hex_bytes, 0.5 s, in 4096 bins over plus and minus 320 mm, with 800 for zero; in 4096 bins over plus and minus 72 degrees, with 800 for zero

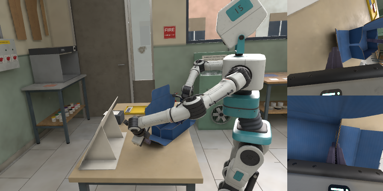R 236 610 1399, -17 98 13, 62 0 79, 3. L -3 591 1094, 24 73 64, 46 -67 58, 0. Base. Camera 1427, -1 27 96, 100 5 0

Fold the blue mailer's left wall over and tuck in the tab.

800800800800800800FFF7D48B18CE7D17FC7FFFFE800800800
